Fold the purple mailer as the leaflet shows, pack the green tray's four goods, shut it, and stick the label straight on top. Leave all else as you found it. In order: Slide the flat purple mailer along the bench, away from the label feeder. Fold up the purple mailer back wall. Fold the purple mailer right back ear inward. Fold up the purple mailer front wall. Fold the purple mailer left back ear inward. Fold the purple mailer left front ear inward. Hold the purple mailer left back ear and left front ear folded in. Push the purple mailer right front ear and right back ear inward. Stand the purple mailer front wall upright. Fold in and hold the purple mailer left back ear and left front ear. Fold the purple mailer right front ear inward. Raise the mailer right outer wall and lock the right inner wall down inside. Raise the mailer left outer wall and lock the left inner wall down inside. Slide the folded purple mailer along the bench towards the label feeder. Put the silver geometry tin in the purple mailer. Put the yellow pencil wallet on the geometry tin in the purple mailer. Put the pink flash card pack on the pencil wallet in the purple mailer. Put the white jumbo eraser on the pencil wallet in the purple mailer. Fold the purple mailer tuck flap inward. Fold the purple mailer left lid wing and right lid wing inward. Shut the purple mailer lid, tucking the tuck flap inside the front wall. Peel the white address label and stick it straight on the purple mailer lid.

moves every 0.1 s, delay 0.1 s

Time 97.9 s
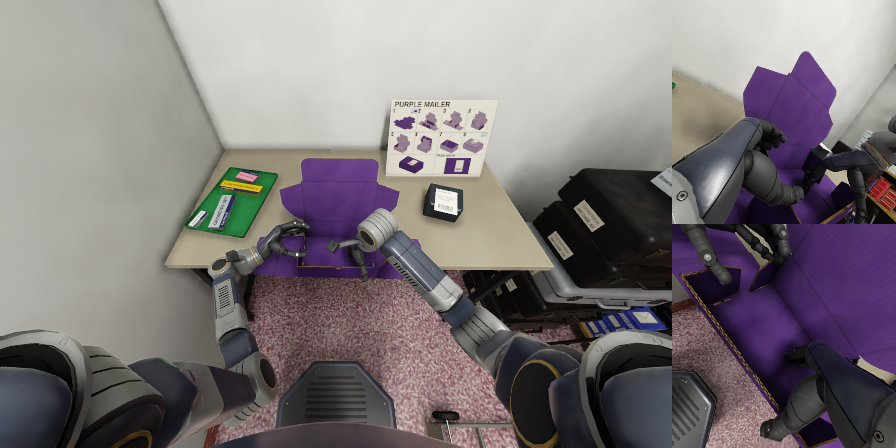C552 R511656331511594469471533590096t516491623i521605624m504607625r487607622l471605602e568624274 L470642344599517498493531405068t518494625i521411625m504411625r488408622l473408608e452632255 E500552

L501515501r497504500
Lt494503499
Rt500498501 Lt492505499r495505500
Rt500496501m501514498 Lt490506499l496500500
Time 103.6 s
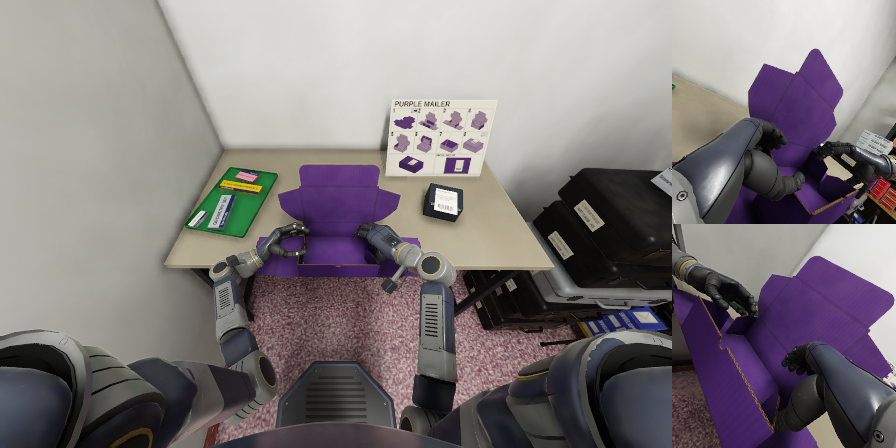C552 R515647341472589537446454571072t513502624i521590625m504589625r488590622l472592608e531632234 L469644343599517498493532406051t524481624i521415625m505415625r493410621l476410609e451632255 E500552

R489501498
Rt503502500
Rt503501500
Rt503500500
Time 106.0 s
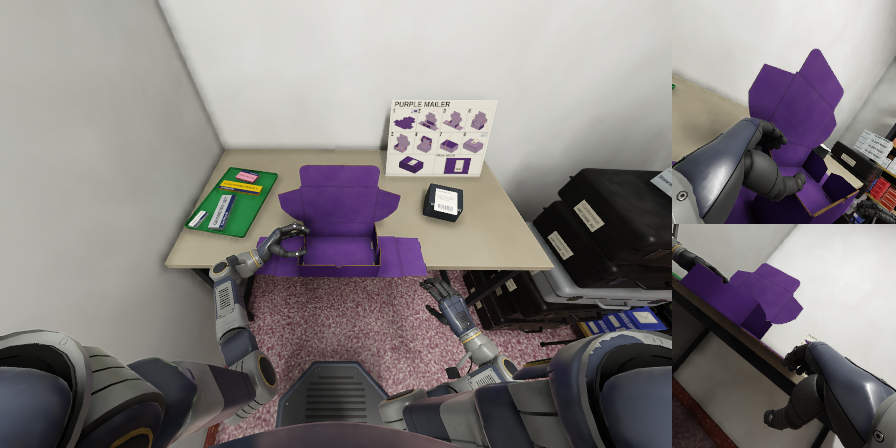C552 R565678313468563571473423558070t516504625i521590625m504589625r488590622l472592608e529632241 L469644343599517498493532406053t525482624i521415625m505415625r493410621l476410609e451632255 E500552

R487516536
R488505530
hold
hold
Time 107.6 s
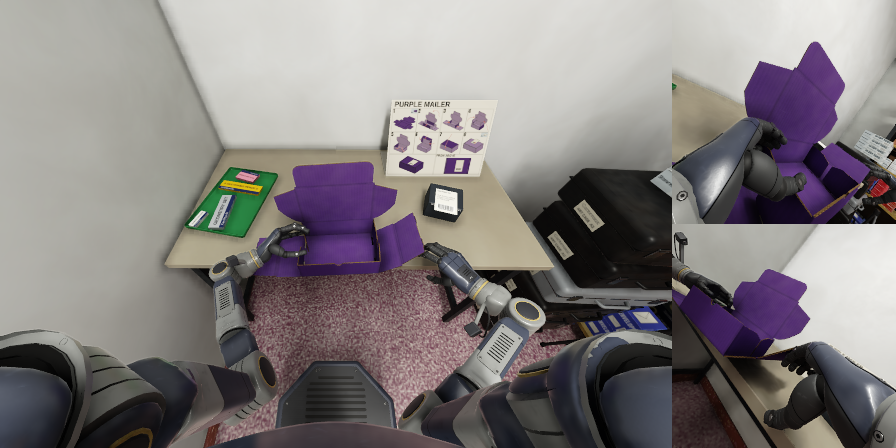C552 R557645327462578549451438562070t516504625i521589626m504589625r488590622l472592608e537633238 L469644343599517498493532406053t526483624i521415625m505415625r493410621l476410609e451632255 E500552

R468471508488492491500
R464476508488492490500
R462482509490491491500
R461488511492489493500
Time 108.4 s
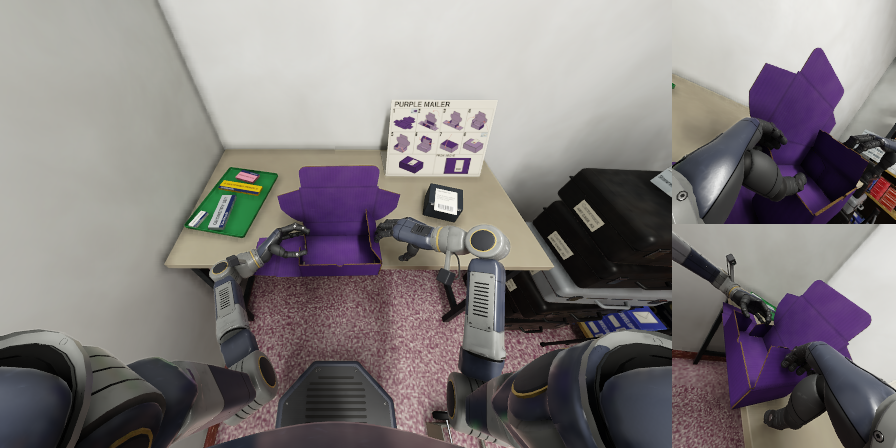C552 R529634334475596516419470551069t516504625i521587626m504589625r488590622l472592608e562632251 L469644343599517498493532406053t526483624i521415625m505415625r493410621l475410609e451632255 E500552

R481513516496484493500t500502500i500499500
R484516516497484492500t500509500i500496500m500497500r500497500l500497501
R487517515502486492500t501519499i500490500m500494500 L501516500
R490516512508488493500t502531496i499484499m500490499
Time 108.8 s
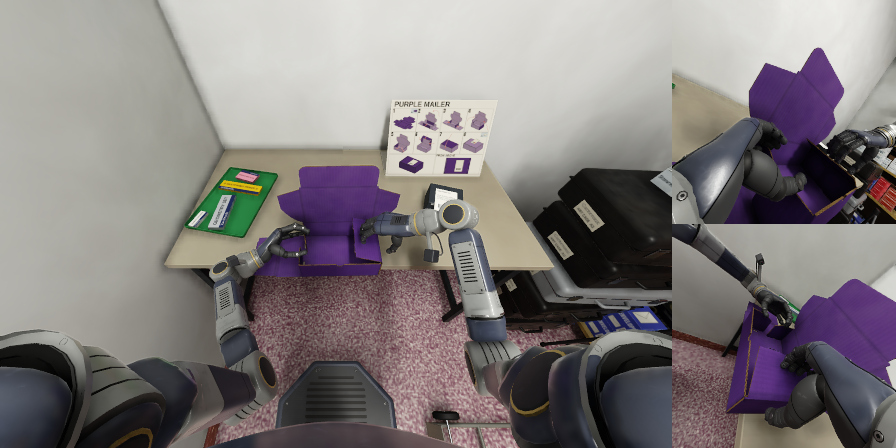C552 R523640340484598509407482531056t516514625i521582626m504586625r488587622l472589609e571627264 L469644343599517498493532406053t526483624i521415625m505415625r493410621l475410609e451632255 E500552

R495511508508493495500t499494500i500504500m500499500
R498506504t499484500i500510499m500503500
Rt497480500i500514499
Rt497483500i500509500m500502500
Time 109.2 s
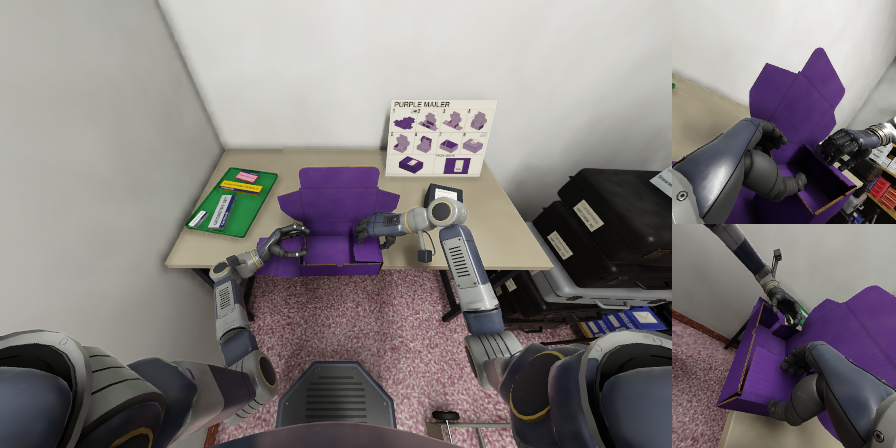C552 R522642342488598515404485523059t516512624i521586625m504585625r488587622l473588609e572626265 L469644344599517498493532406053t526483624i521415625m505415625r493410621l475410609e452632255 E500552

Rt498487500i500505500 L502516501
Ri500501500
Rt501501500i500499500
Rt502516501i500494501m500498500
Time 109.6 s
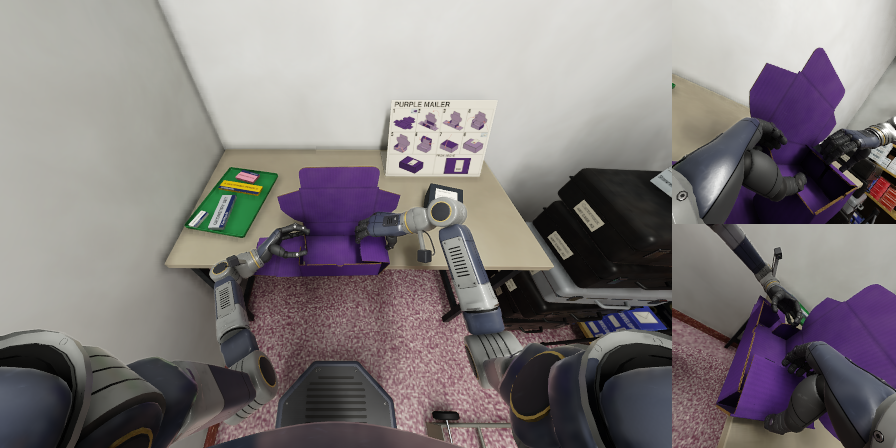C552 R522642342488598515404485523073t513499624i521590625m504585625r488587622l473588609e571626265 L469644343599517498493532406053t526483624i521415625m505415625r493411621l475410609e451632255 E500552

Rt503529499i500488501m500495500
Rt504539496i500483500m500491499
Rt502526496i500486499m500495499
Rt501512497i500491498m500493499r500492500l500496500
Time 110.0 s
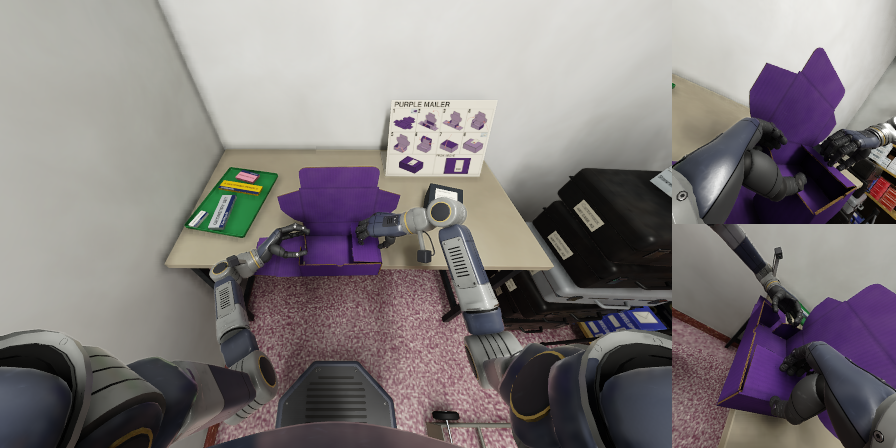C552 R522642342489598515404485523037t516525623i521575625m504578624r488587622l473588609e571626265 L469644343599517498493532406053t526483624i521415625m505415625r493410621l475410609e451632255 E500552

R497503503499500498500t500508498i500496499m500494500r500489500l499496500
R497501505498499492500t499498501i500505501m500501501r500496500l500499500
R498501507499498490500t499490501i500509501m500507501r500502500l500500499
R500503506502498494500t499478502i500518501m500516501r500512500l501505499
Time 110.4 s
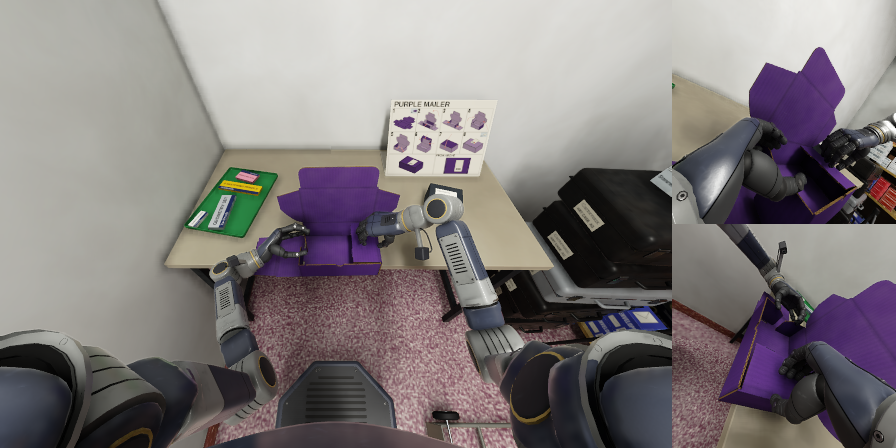C552 R522642343498599513403495522039t516523624i521576625m504577625r488580622l473585609e573624269 L470644343599517498493532406053t526483624i521415625m505415625r493410621l475410609e451632255 E500552

R501507505506497500500t499488501i500506500m500504500r500502500l500499500
R501512506510495506500t500489500i500510500m500506500r500506500l500505500
R501514508513494506500t500499500i500502500m500499500r500499500l499500500
R500513509513494500500i500501499
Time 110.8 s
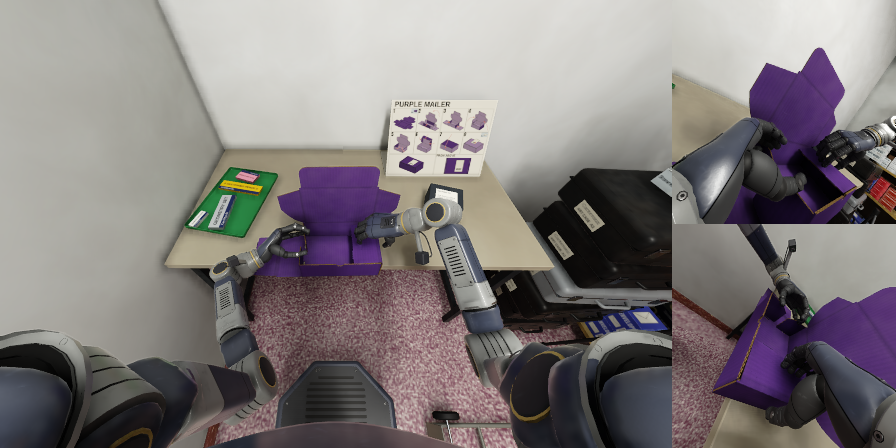C552 R522646345491596527402487514066t515507625i521589626m504586625r488587622l472589609e571627264 L469644343599517498493532406053t526483624i521415625m505415625r493410621l475410609e451632255 E500552

R498511509513495495500t500504500m500496500r500495500l500495500
R498510508513496494500i500495500
R500510507513496494500i500494501m500495500r500495500l500495500
R501510508512496494500t500503500i500494501m500496500
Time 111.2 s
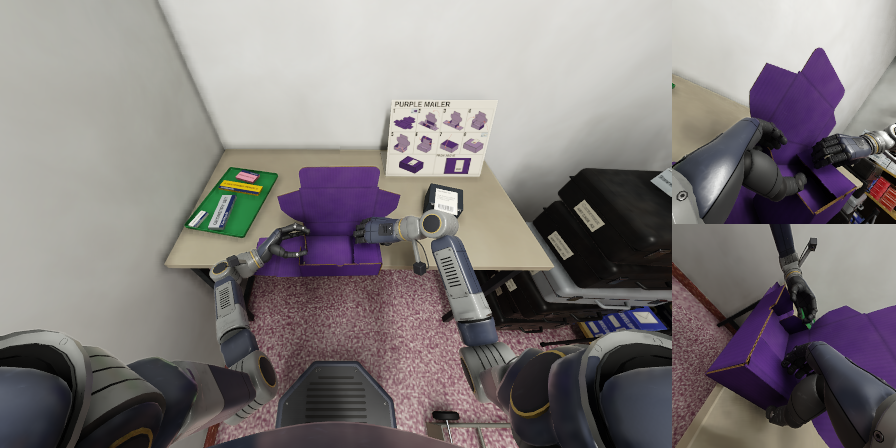C552 R522650349496589545400493505059t515510625i521586625m504582625r488582622l473583609e568629259 L470644343599517498493532406053t526483624i521415625m505415625r493410621l475410609e452632255 E500552

R503511509513497495500t500509500i500499500m500495500r500495500l500494500
R506513510514499496500t500504500i500501500m500495500r500495500l500495500
R506511509511500498500t500504500m500496500
R503507506505500499500i500498500m500499500r500499500l500499500
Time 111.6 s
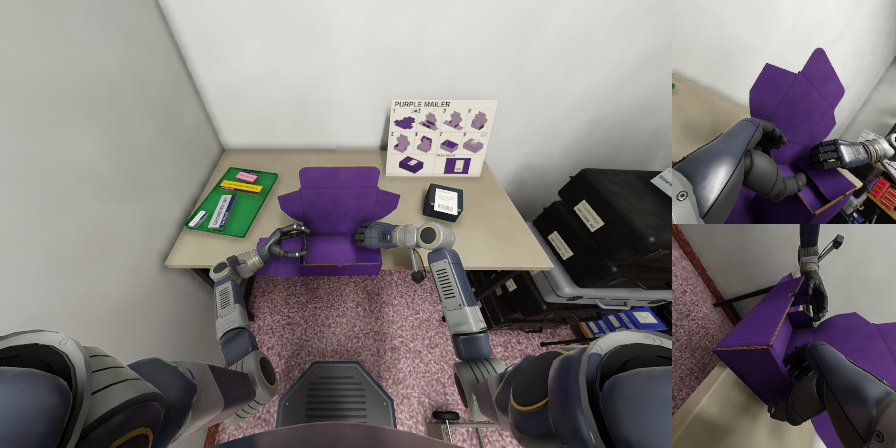C552 R524653352499579561400498501051t515516625i521586626m504578626r488576622l473577609e563632253 L470644343599517498493532406053t526483624i521415625m505415625r493410621l475410609e452632255 E500552

Rt500506499i499495500m500498499l500501500
hold
Rt500506499i500495500m500496500r500498500l500499500
Ri500495500m500496500l500498500
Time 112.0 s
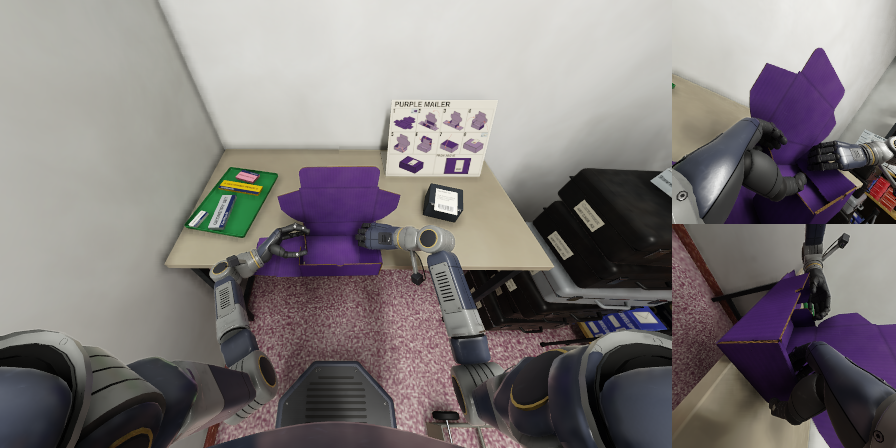C552 R524654352499579562400498501043t515522624i521584626m504577625r488575622l473578609e563632252 L470644343599517498493532406053t526483624i521415625m505415625r493410621l475410609e452632255 E500552

Rt500503500i500495500m500496500r500497500l500497500
Rt500503500i500495500m500496500l500497500
R501501502i500495499m500496499r500498500
Rt500494501i500495500m500499500r500501500l500502500
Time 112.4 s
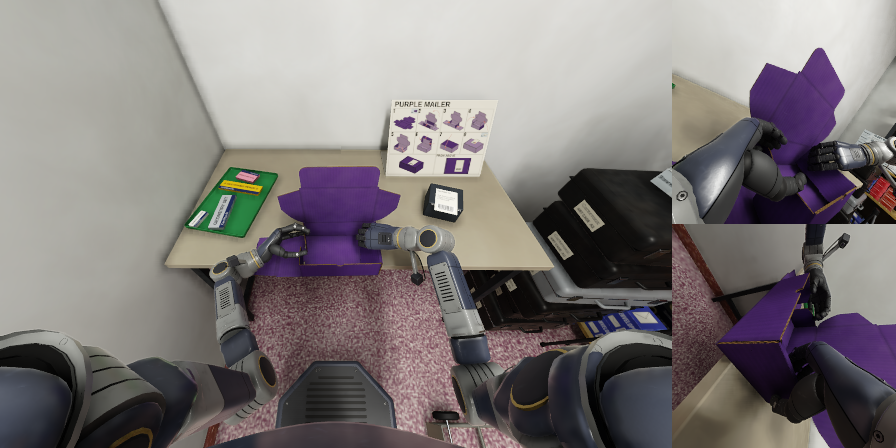C552 R524654352499579562400498501037t515526624i521581625m504574626r488572622l473574609e563632252 L470644343599517498493532406053t526483624i521415625m505415625r493410621l475410609e452632255 E500552

Ri500492500r500502500
Ri500491500
R503505504t500505499i499497499m500498499r500498500l500498500
R506511506t500510498i499497499m500498499l500497500
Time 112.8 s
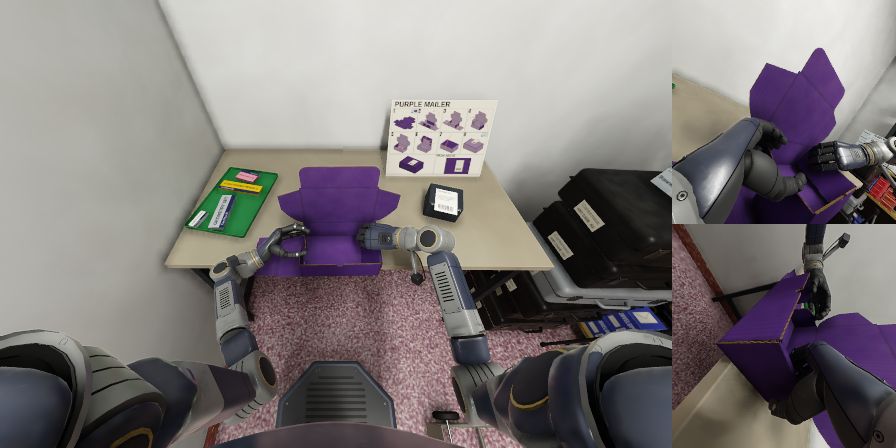C552 R525655353499579562400498501040t515521625i521578626m504574625r488574622l473576609e563632252 L470644343599517498493532406053t526483624i521415625m505415625r493410621l475410609e452632255 E500552

R506512507m500498499
R504508505t500505499m500498500
R501504503t500504499i500498500m500498500r500499500l500499500
Rt500504499i500497500m500497500l500499500
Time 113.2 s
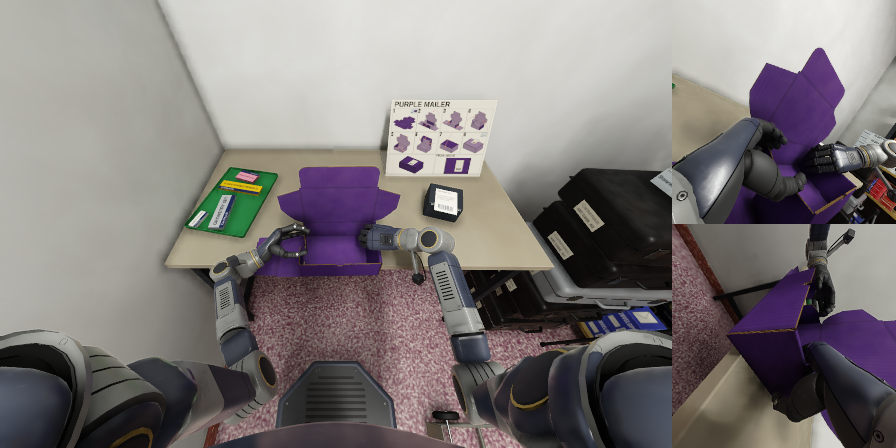C552 R526657354499579562400498501029t515530623i521576625m504572624r488571622l473574609e563632253 L469644343599517498493532406053t526483624i521415625m505415625r493410621l475410609e452632255 E500552

Rt500505499i500497500r500499500l500499500
Rt500505499i500496500m500497500r500499500l500498500
Rt500505499i500496499m500496500r500498500
Rt501506499i500495499m500495500l500498500
Rt501507498i500494499
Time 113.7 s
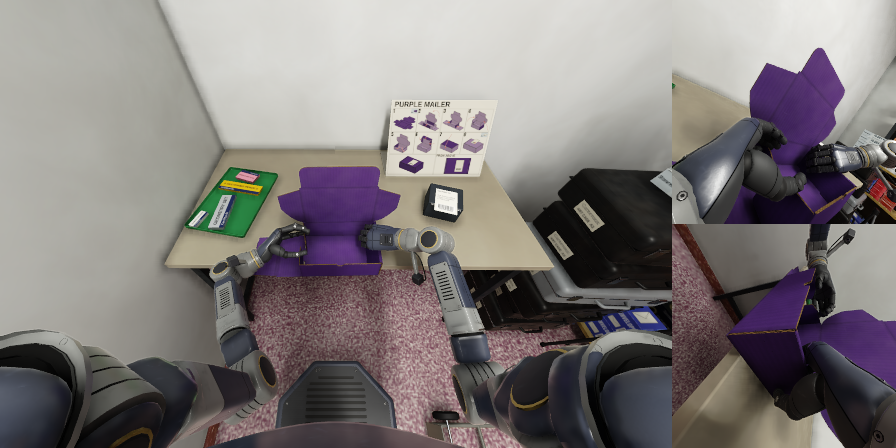C552 R526657354499579562400498501023t516535622i521574625m504571625r488569622l473571609e563632253 L470644343599517498493532406053t526483624i521415625m505415625r493410621l475410609e452632255 E500552

Rt501508498i500494499m500494499r500499500
R501501502t501509497i500493499r500499500l500499500
R501500502t501511497i500492499m501493499l500498500
R501499502t501512497i500492499r500499500
Rt501513496i500491499m500493499r500499500
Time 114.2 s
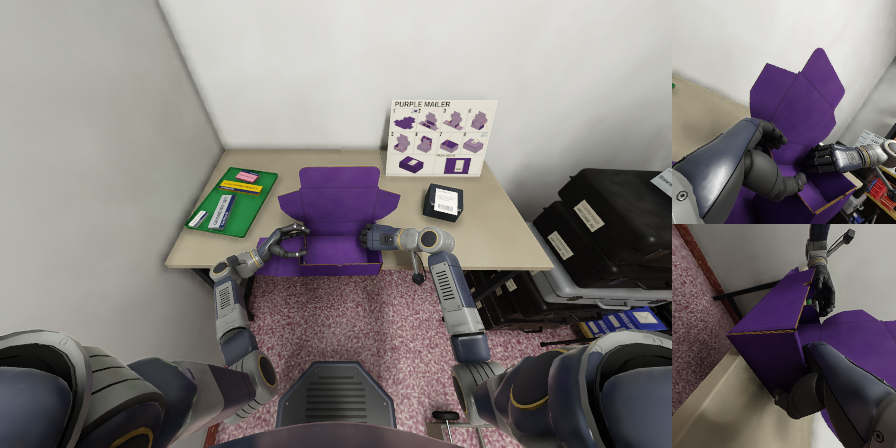C552 R526657354499579562400498501021t516536622i521573625m504570625r488568622l473570609e563632253 L470644343599517498493532406053t526483624i521415625m505415625r493410621l475410609e452632255 E500552

R500499502t501515495i500490498m500491498r500498500l500499500
R500498502t501516494i500489498r500497500l500498500
Rt501517493i500488497m500490497
Rt501519492i499488497r500496499
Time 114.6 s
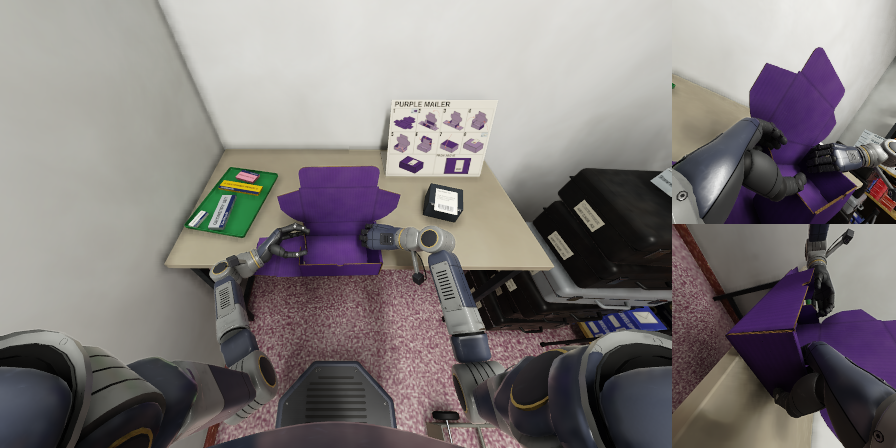C552 R526656354499579561400498501020t516536623i521572625m504569625r488567622l473568609e564631253 L469644343599517498493532406053t526483624i521415625m505415625r493410621l475410609e452632255 E500552

Rt501520492i499487497m500490497r500495499
hold
Rt502522491i500487497m501489497
Rt502524490i500486497l499499500
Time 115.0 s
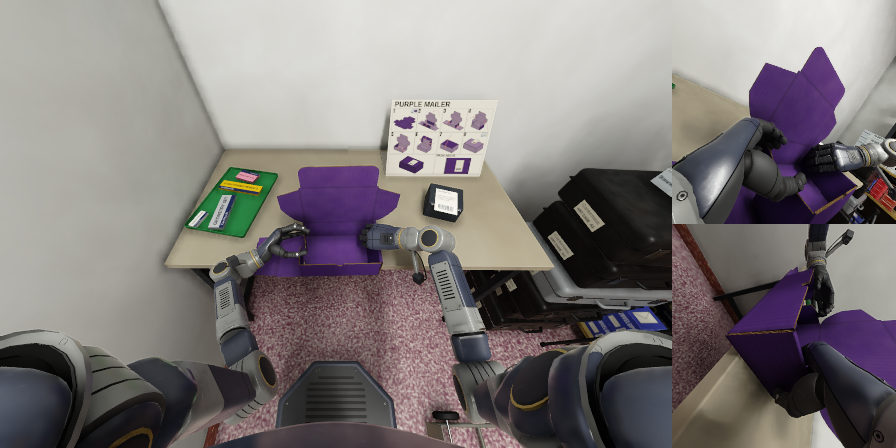C552 R526656354499579561400498500019t516536623i521571625m504569625r487566622l473567609e564631253 L470644343599517498493532406053t526483624i521415625m505415625r493410621l475410609e452632255 E500552

Rt502525489m501488496r500495498
Rt502526488i499486496m500488496l500499500
Rt502526487i499486496m500488496l500498500
Rt502527487
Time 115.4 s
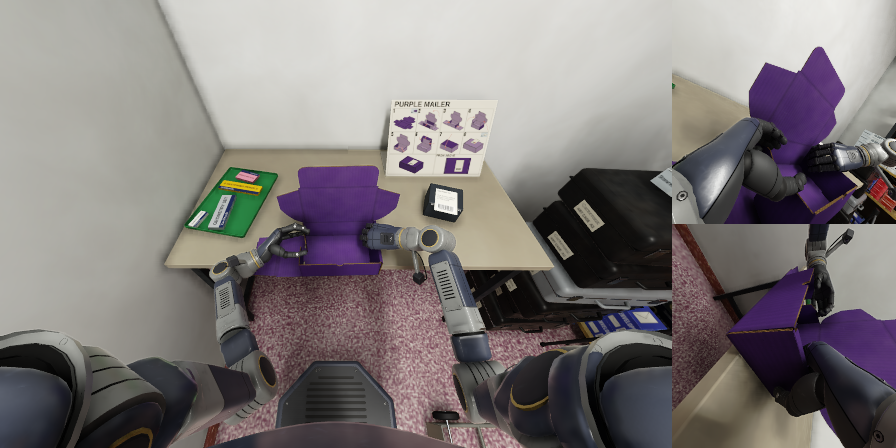C552 R526656354499579562400499501012t516539622i521566624m504565625r487564621l472566609e564631253 L469644343599517498493532406053t526483624i521415625m505415625r493410621l475410609e451632255 E500552

hold
Rt502526487m500491497r501497499l500499500
Ri500493498m500491497r501496499l500498500
R496501501500500501500
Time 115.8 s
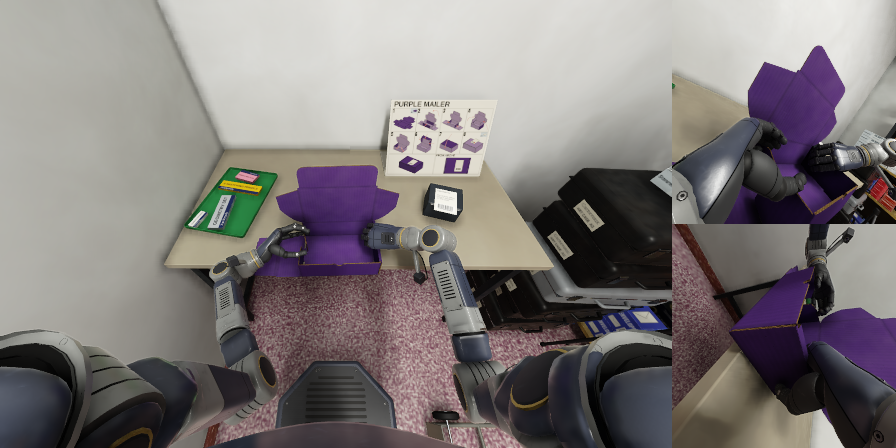C552 R527656354500579562400499501004t516542621i521561623m504562624r488563621l472564609e563631253 L469644343599517498493532406053t526483624i521415625m505415625r493410621l475410609e451632255 E500552

R497501501500500505500t502525487
R498500501499500511500m501491497l500498500
R500500501499500514500
R500500501499500515500l501497499
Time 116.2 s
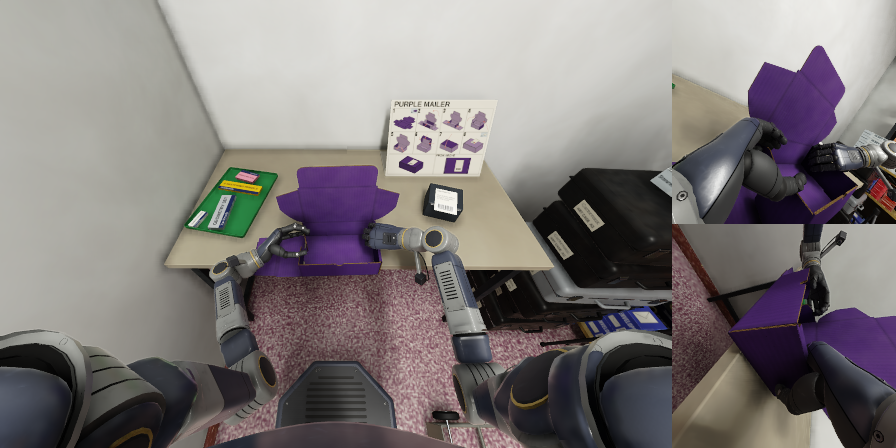C552 R527656354492578561401489501004t515542622i521560623m504562625r488564621l472566610e563632252 L469644343599517498493532406053t526483624i521415625m505415625r493410621l475410609e451632255 E500552

R501500502500500514500i500495499l501495499
R501500502500501513500l500494499
R500500502500502509500t504525487l499494499
R500499502500501505500
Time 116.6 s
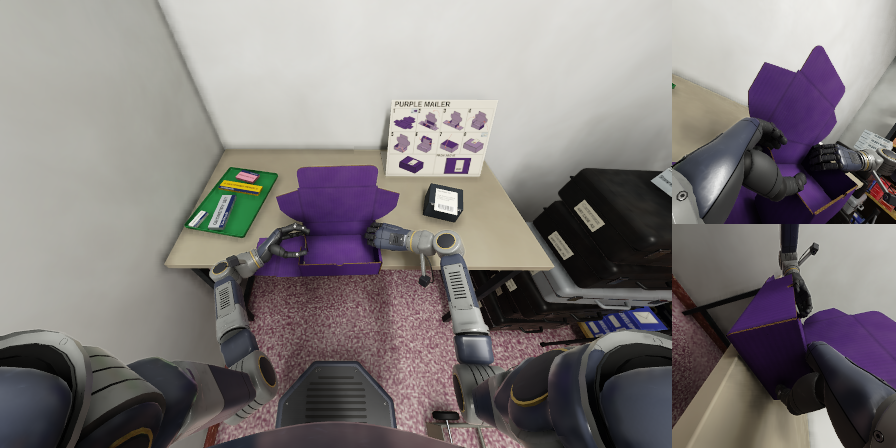C552 R527656354478576561404472500005t514542622i521560624m505562625r488566622l473571610e563632251 L469644343599517498493532406053t526483624i521415625m505415625r493410621l475410609e451632255 E500552

Ri499497498m500490495l499493499
hold
Rt505525487
Ri500496499l498493499
hold
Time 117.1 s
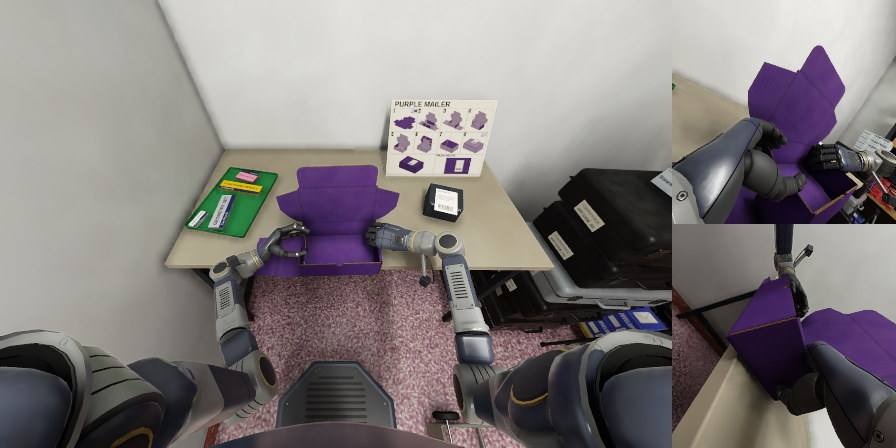C552 R527656354477576560404471500005t514542621i520560623m504562625r488567622l473572610e563632252 L469644343599517498493532406053t526483624i521415625m505415625r493410621l475410609e451632255 E500552

R498501501501502496500e501500497
R496503501501501489500t506525487
R495504501500501485500m500489495
R494506501500501483500l499494499
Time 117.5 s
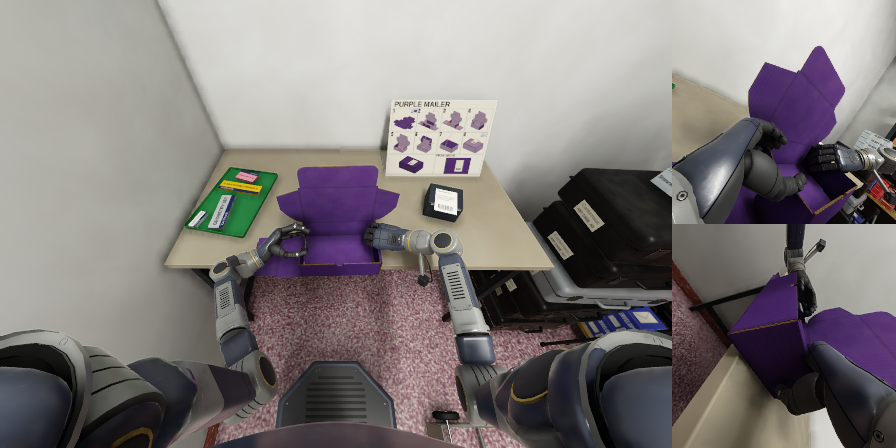C552 R527657354489578561401486500005t516542621i521561624m504562625r488564621l472567609e564631252 L469644343599517498493532406053t526483624i521415625m505415625r493410621l475410609e451632255 E500552

R493506501501500484500
R493506501500500486500t504525487l501498500
R494506501499500491500
Rt504526487r500498500
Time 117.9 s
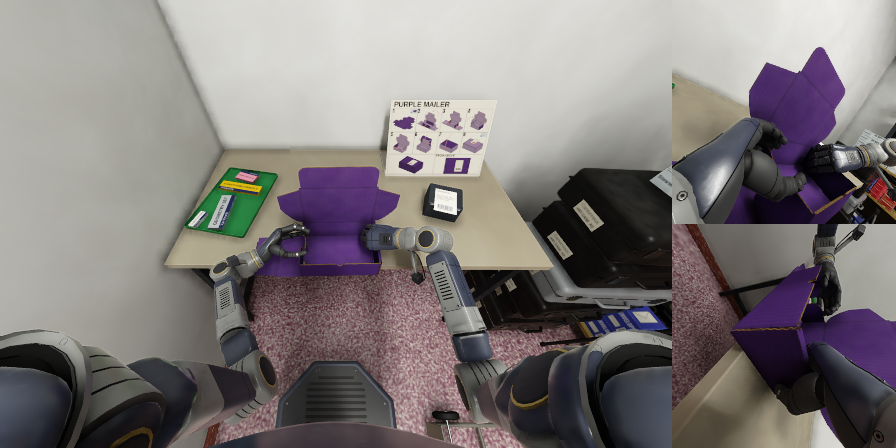C552 R527657355505578562400506501004t516542622i520561624m504561624r488561620l473564609e564631254 L469644344599517498493532406053t526483624i521415625m505415625r493410621l475410609e451632255 E500552

hold
Rr500498500
R496506501499500499500t504526486r500497499 L501515501
R496508500499500496500 L502507501
R496511500499500492500 L504496501
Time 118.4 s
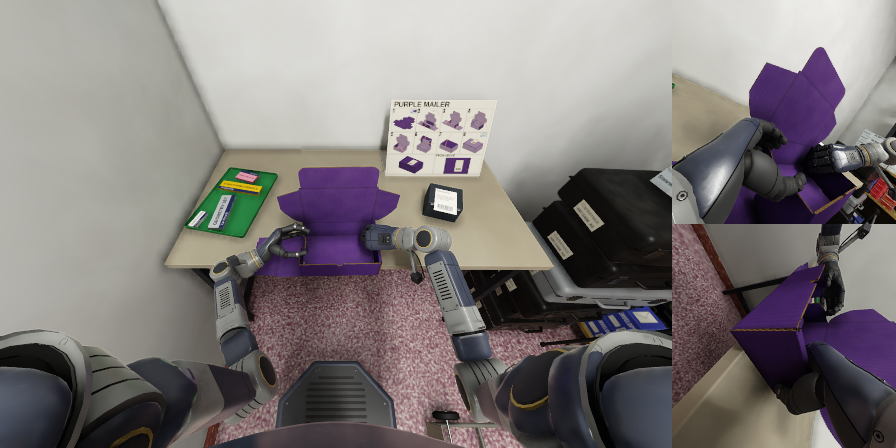C552 R527657355507578563400508501004t516542622i520561624m504561624r488561621l473564609e564631254 L469644344599517498493532405053t525483624i521415625m505415625r493410621l475410609e451633255 E500552

R496511500499500492500 L503488502
Rt503525487i500490496m501493498 L500484501r497502500l500499500
L484486494t499503500i500499500m500499500r499500500l501500500
L465492485500500500500t499503500i500498500m500497500r500498500l501499499
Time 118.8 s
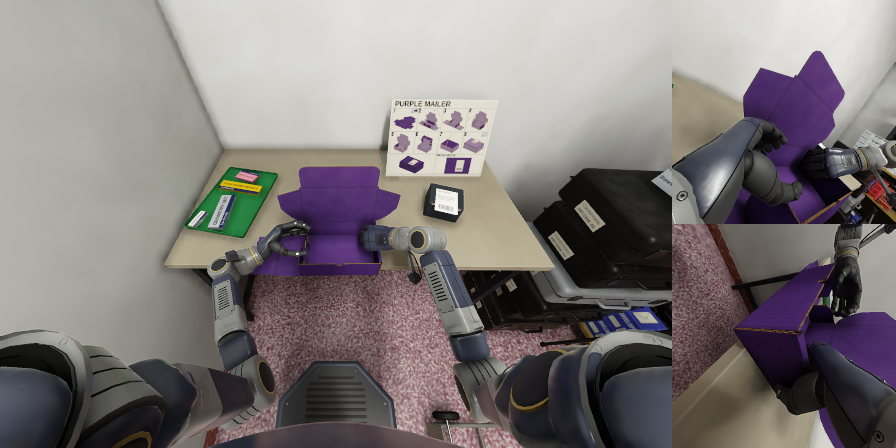C552 R527657354513577563401515502004t516542622i520561623m504560624r488560620l473564609e565631253 L470639342598517497492529405061t516491624i521415625m504415625r488413621l472410609e451633252 E500552

L460497482503498504500t500504500i500497500m500496500r500497500l501498499
L467501483506496508500i500497500
L477504486508495511500t500502500
L485506489509494513500
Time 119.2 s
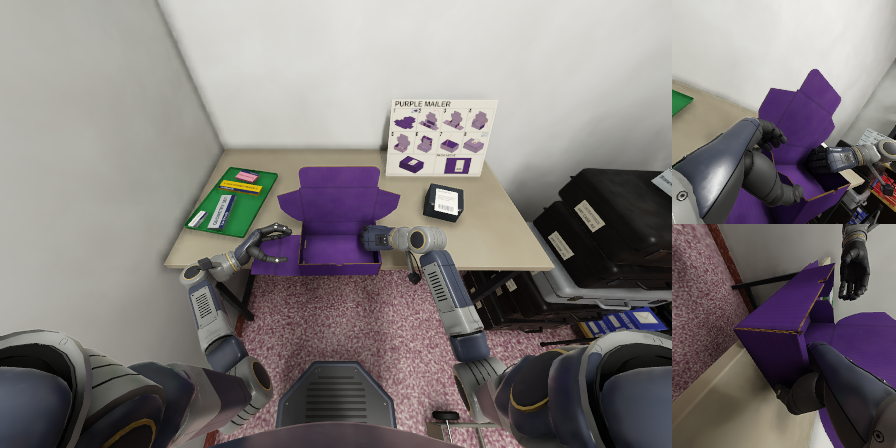C552 R527657354513576563401515502004t516542622i520561623m504560624r488560620l473564609e565631253 L454638335597525503494534406069t515495624i521411625m504411625r488411621l473412609e448633249 E500552

L489506490510494514500
L489506490510494514500
L488506490510494514500
L489507490510494514500
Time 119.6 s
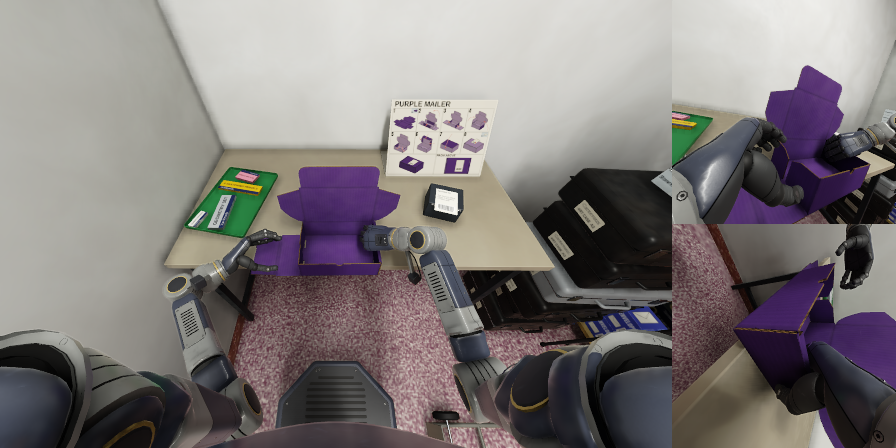C552 R527657354512576563401515502004t516542622i520561623m504560624r488560620l473564609e565631253 L449641331588544516494546411069t515495624i521411625m504411625r488411621l473412609e444634238 E500552

L489507490510494513500
L490507490510494513500
L489507490509493514500
L489507489509493514500e487491467
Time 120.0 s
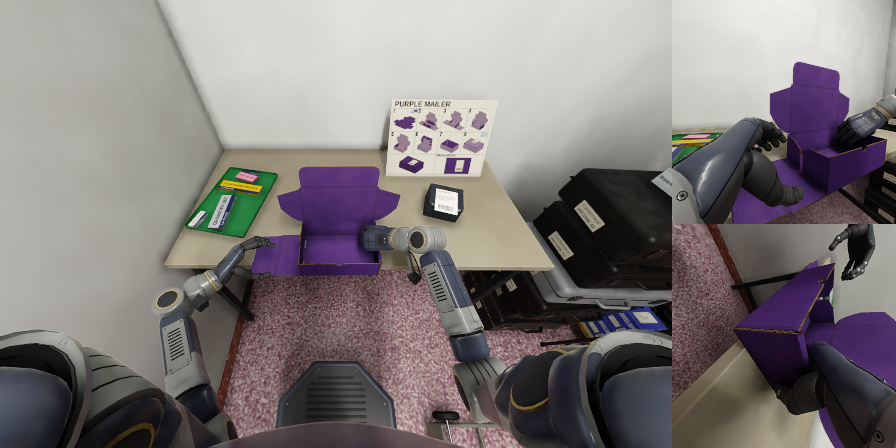C552 R527657354513576563401515502004t516542622i520561623m504560624r488560620l473564609e565631253 L444645327575557532491557419070t515495624i521411625m504411625r488410621l473412609e439632224 E500552

L490507489510494513500e490491470
L490508490510494513500
L490508491510494514500
L490508490510494514500
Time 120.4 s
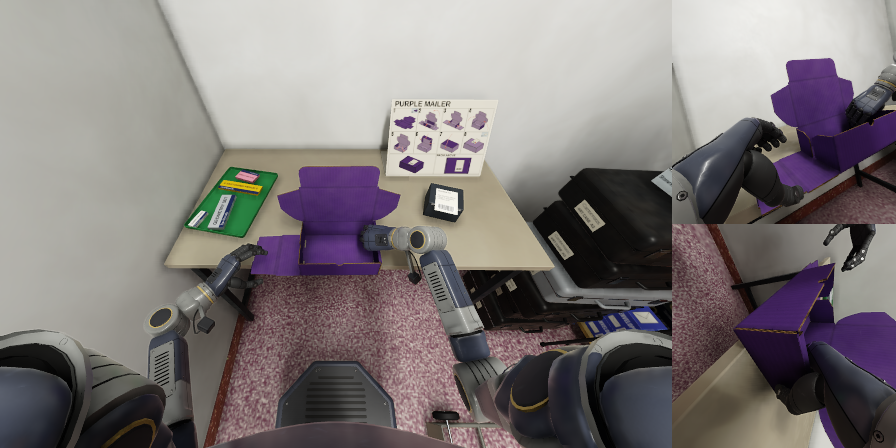C552 R527657354513576563401515502004t516542622i520561623m504560624r488560620l473564609e565631253 L438648323559566548485566427070t515495624i521411625m504411625r488410621l473412609e436627213 E500552

L490508490510494514500
L490509490509494514500
L489515488509494512500
L489524485508495510500
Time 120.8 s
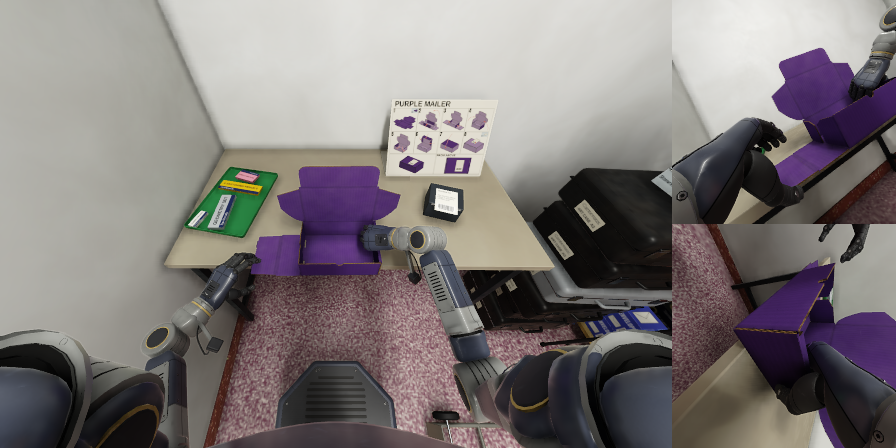C552 R527657354513576563401515502004t516542622i520561623m504560624r488560620l473564609e565631253 L433651319539568562477573435070t515495624i521411625m504411625r488410621l473412609e440624205 E500552

L490535483505497507500
L491544483e504502504
L494548490
L499549499
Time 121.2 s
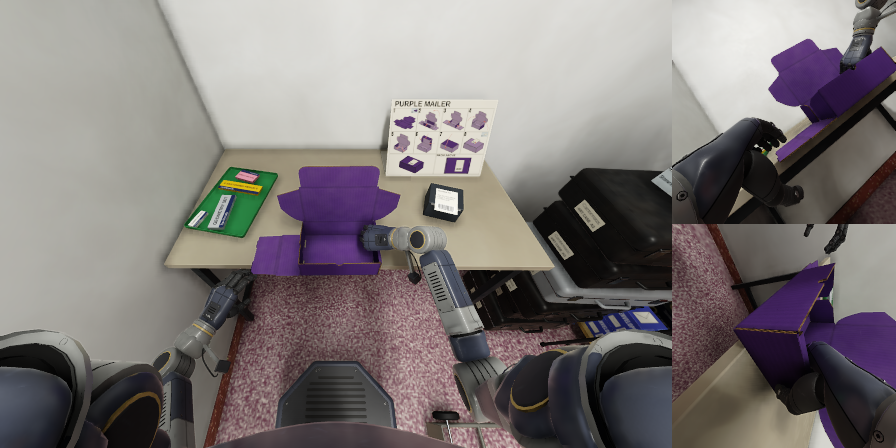C552 R527657354512576563401515502004t516542622i520561623m504560624r488560620l473564609e565631253 L428668312531566568474575439070t515495624i521411625m504411625r488410621l473412609e443625207 E500552

L507536518
L513519535
L511507530
L504502512
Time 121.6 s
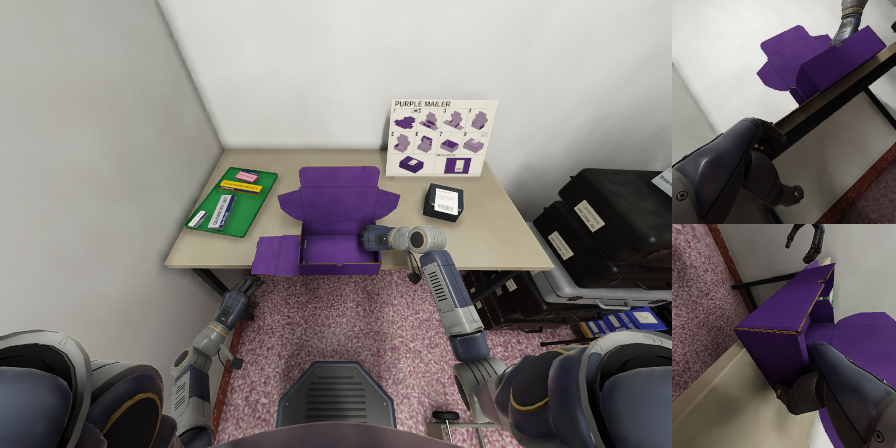C552 R527657354512576563401515502004t516542622i520561623m504560624r488560620l473564609e565631253 L432680321532566568474575439070t515495624i521411625m504411625r488410621l473412609e443630219 E500552

L500500502
hold
hold
L500500500
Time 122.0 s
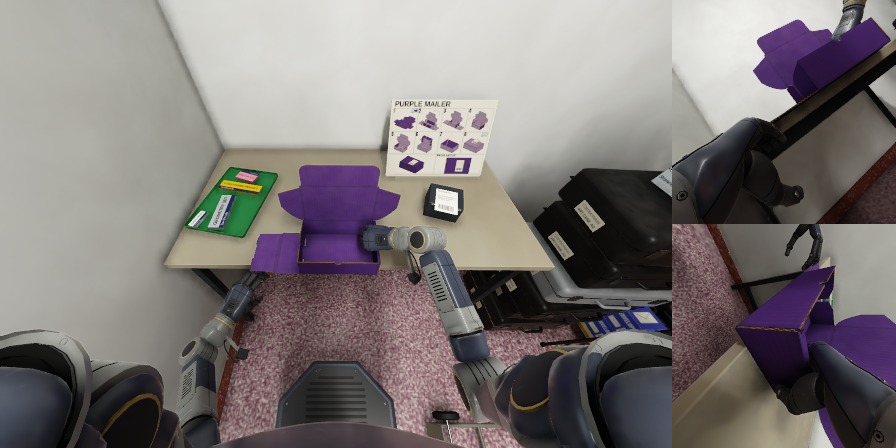C552 R527657354513576563401515502004t516542622i520561623m504560624r488560620l473564609e565631253 L432681323531567568474575439070t515495624i521411625m504411625r488410621l473412609e443630219 E500552

R499509498 L500503500
R500506498 L499511500
R500504497498499499500 L499514499
R500504496498498499500 L500508499
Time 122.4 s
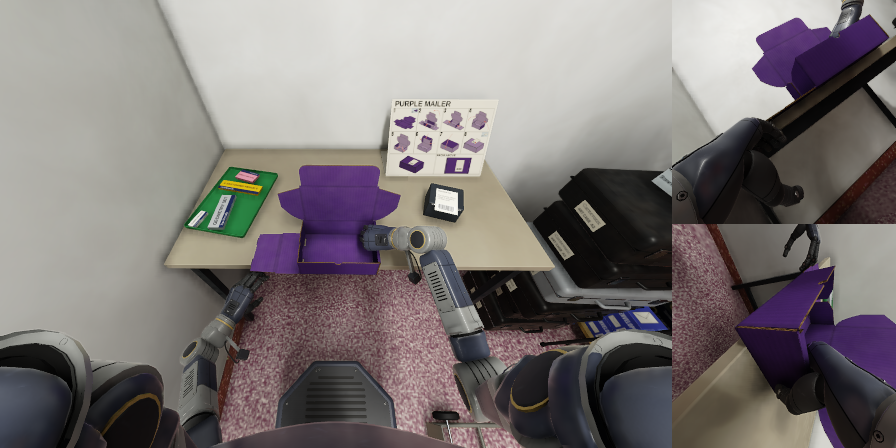C552 R527657353512577563401515501004t516542622i520561623m504560624r488560620l473564609e565631253 L432684322531567568474575439070t515495624i521411625m504411625r488410621l473412609e443631220 E500552

R500504494498497499500
R500505493499497499500
R500506494499498500500t503525487i500487496m500491497
R499510496
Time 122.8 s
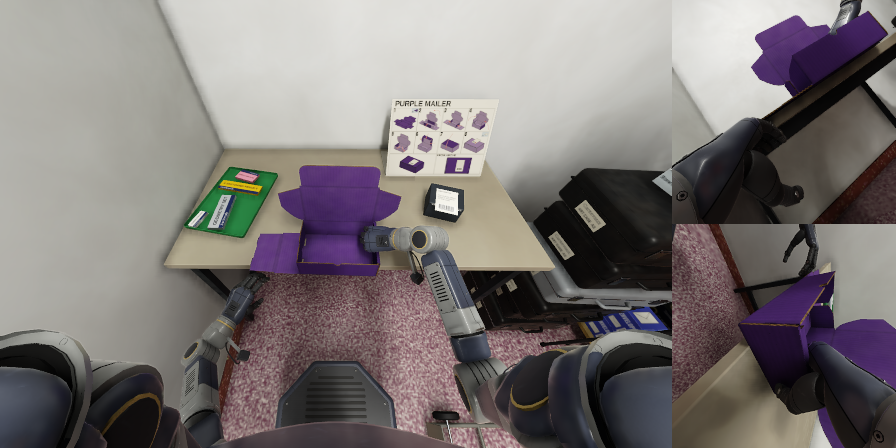C552 R527657352510577563401515498004t516543622i520562623m504560624r488559620l473564609e565631252 L432685322531567568474575439070t515495624i521411625m504411625r488410621l473412609e443631221 E500552

R499512497
R499512497498499499500
hold
hold
R497513500498504503500t503523489i500490497m501493498r500499500
